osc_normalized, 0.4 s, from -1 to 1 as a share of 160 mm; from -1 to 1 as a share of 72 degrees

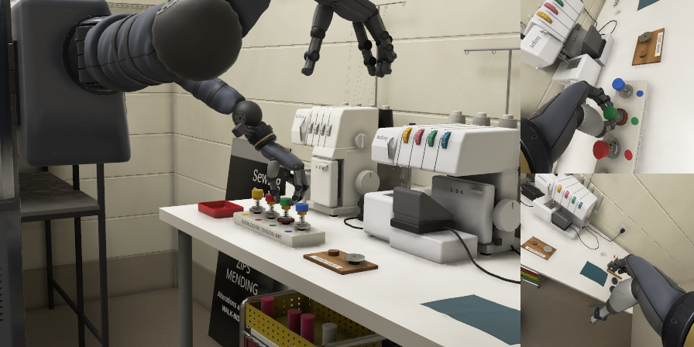R 380 -362 1138, 0 0 -100, 100 0 0, 96, tips 15 -12 123, 21 106 124, 4 106 125, -13 107 122, -28 104 102. L 565 180 831, 0 0 -100, -71 70 0, 22, tips 15 -28 124, 23 -66 125, 6 -65 125, -11 -43 56, -22 -42 51. Base. Camera -169 -1252 1134, 42 90 -15, 91 -42 1

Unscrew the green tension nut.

[0.000, 0.000, 0.000, 0.000, 0.000, 0.000, -1.00, 0.000, 0.000, 0.000, 0.000, 0.000, 0.000, 0.000, 0.000, 0.000, 0.000, 0.000, 0.000, 0.000, 0.000, 0.000, -0.003, 0.003, -0.003, -0.001, 0.001, 0.325, 0.87, 0.001, 0.016, 0.004, 0.001, -0.010, 0.004, -0.001, -0.011, 0.001, 0.000, 0.000, 0.000, 0.000, 0.000, 0.000, 0.000, 0.000, 0.000]
